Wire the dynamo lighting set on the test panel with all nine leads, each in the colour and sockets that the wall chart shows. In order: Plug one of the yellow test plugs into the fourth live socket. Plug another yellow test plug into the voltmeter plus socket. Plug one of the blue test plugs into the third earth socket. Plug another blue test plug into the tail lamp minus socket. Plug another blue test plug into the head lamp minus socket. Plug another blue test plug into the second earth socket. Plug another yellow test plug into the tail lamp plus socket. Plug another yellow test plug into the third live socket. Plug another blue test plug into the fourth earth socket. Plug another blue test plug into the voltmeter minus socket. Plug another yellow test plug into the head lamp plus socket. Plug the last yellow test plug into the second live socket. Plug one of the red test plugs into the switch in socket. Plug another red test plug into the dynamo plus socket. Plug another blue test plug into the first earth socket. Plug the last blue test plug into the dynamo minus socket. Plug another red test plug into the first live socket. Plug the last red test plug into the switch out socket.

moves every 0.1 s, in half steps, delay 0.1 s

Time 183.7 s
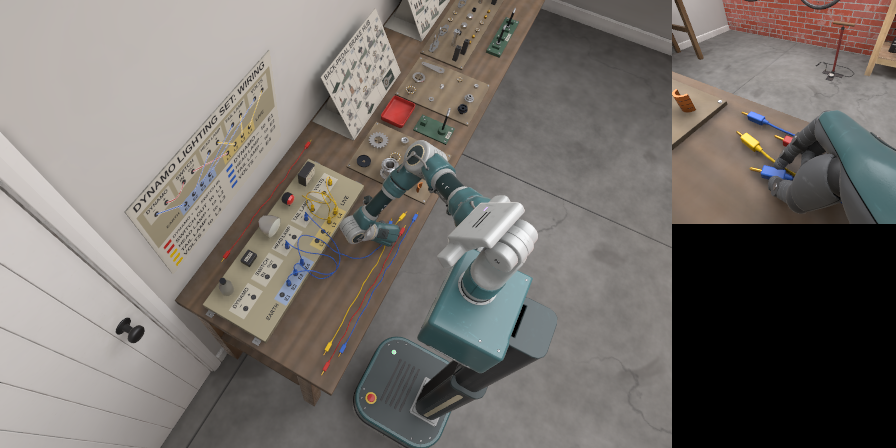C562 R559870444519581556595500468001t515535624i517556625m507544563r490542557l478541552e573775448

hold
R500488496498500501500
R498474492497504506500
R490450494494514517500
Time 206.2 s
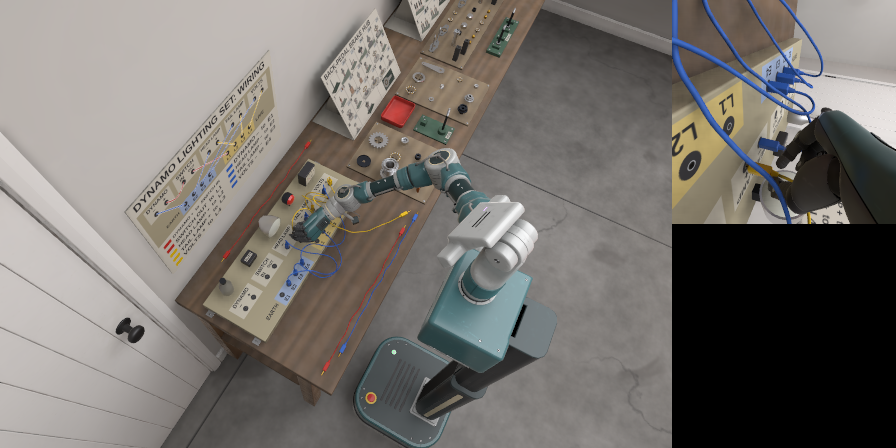C562 R476854431419556518474494404002t515534624i516559625m507543574r490540566l479539559e589784448

Rt500504500i500496500
Rt500504500i500496500
Rt500499500i500496500
Rt501505498i501495498
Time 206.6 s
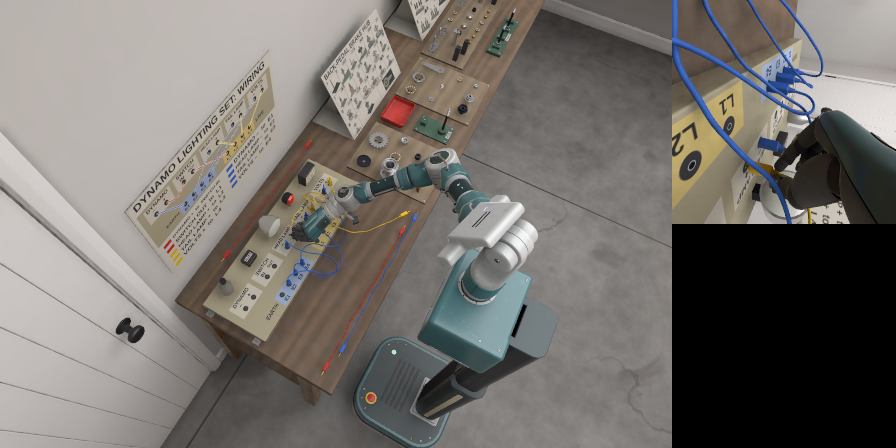C562 R476854431419556518474494404000t515537625i516555626m507543574r490540566l479539559e589784448

Rt501515495i502486495m500500498r500500498l500500498
Rt503523491i504480490m500500497r500500497
Rt503524491i504478490m500500497l501500497
R500502500m500500497r500500497
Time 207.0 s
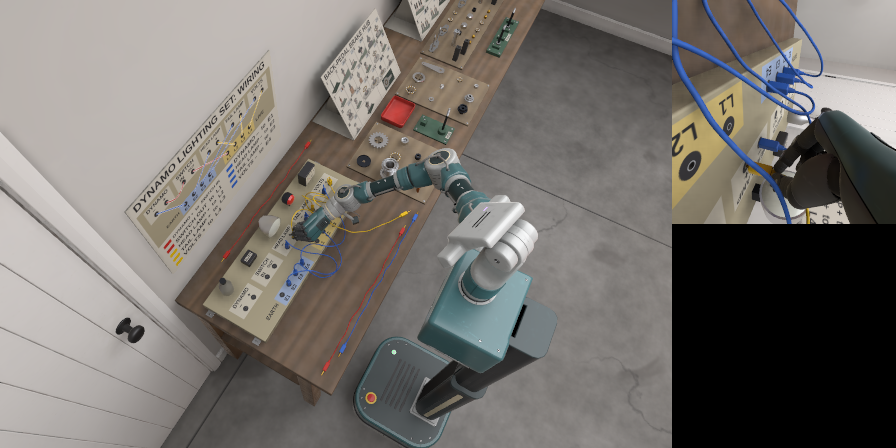C562 R476854431419556518474494404000t515538624i516553625m507543572r490540564l478539558e589784448

R500506500m500500497r500500497l501501498
R500510500t502520492i503480491m500500497l501501498
R501516502t502515494i502486494m500500497r500500497l500500498
R502518503t502510497i501492497r500501498l500500498
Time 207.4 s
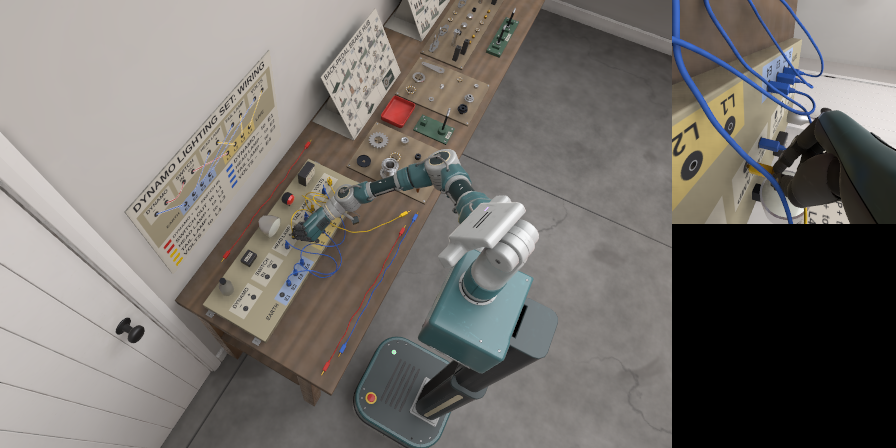C562 R476855431419556518474494404000t514539624i517552625m507543568r490540561l479540555e589785447

R503522505t502508498i500494498l500500499
R501524506i501493498m500500501r499501501l500500501
R501526506
Rm500500502r500500502l500500502
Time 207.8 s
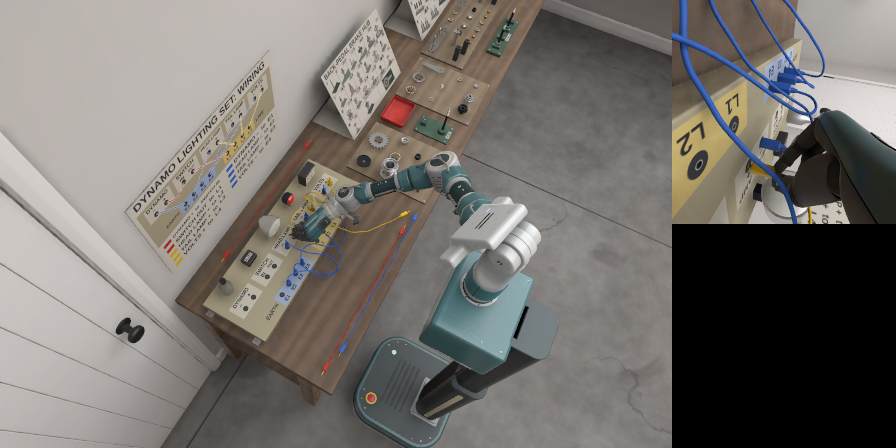C562 R476855431418555518475494403000t512540624i516554626m507543567r490541559l479540554e589786447

Rm500500502
Ri502490497
Rr500500501
hold
R501526506
R501528506
hold
